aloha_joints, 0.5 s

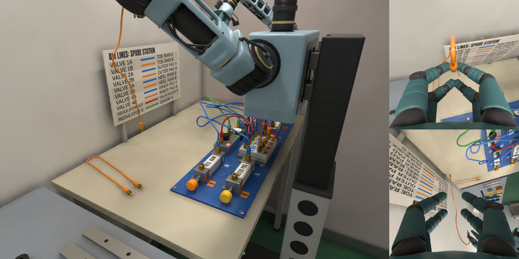R joints 123 80 -80 114 -53 86 77, 398 -230 461, 32 56 -77, -87 50 0, 26, tips 19 -21 131, 19 21 131, -19 21 131, -19 -21 131. L joints 142 45 -94 107 -83 82 -36, 482 121 542, 73 -14 -67, -20 -98 0, 9, tips 19 11 130, 19 -14 130, -19 -4 130, -19 6 130. Torso joints 772. Base. Camera -110 765 495, 47 -78 -40, -86 -51 -2
[2.485, 0.780, -1.633, 1.864, -1.443, 1.424, -0.634, 0.08, 0.019, 0.011, 0.130, 0.019, -0.014, 0.130, -0.019, -0.004, 0.130, -0.019, 0.006, 0.130, 2.149, 1.388, -1.400, 1.991, -0.923, 1.506, 1.336, 0.23, 0.019, -0.021, 0.131, 0.019, 0.021, 0.131, -0.019, 0.021, 0.131, -0.019, -0.021, 0.131, 0.772, 0.000, 0.000, 0.000]

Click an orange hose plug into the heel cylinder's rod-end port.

[2.486, 0.780, -1.633, 1.864, -1.444, 1.424, -0.633, 0.00, 0.019, -0.002, 0.125, 0.020, 0.011, 0.116, -0.019, 0.018, 0.116, -0.019, -0.015, 0.118, 2.149, 1.388, -1.400, 1.991, -0.923, 1.506, 1.336, 0.24, 0.019, -0.021, 0.131, 0.019, 0.021, 0.131, -0.019, 0.020, 0.131, -0.019, -0.021, 0.130, 0.772, 0.000, 0.000, 0.000]
